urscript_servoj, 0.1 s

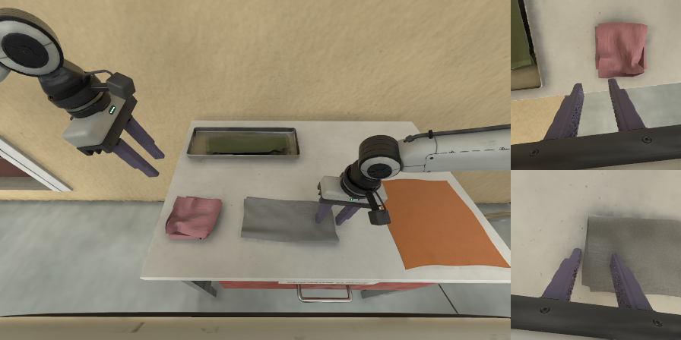R joints 97 48 -123 119 81 -62 -104, 374 -204 813, 0 4 -100, 10 99 4, 46. L joints 95 61 -88 114 97 -84 -38, 435 234 982, 9 -18 -98, -100 0 -9, 39. Torso joints 365. Base. Head 0 52. Camera 145 0 1327, 62 0 -79, 0 -100 0
servoj([1.6978, 0.8454, -2.1410, 2.0710, 1.4211, -1.0739, -1.8117]) # right
rq_move(164) # right
servoj([1.6664, 1.0716, -1.5351, 1.9840, 1.6975, -1.4671, -0.6610]) # left
rq_move(177) # left
set_torso([0.365])
set_base([0.000, 0.000, 0.0000])
set_head([0.0016, 0.9067])

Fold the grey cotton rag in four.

servoj([1.6901, 0.8485, -2.1420, 2.0675, 1.4175, -1.0614, -1.8165]) # right
rq_move(170) # right
servoj([1.6666, 1.0699, -1.5349, 1.9819, 1.6983, -1.4682, -0.6613]) # left
set_head([0.0016, 0.9085])
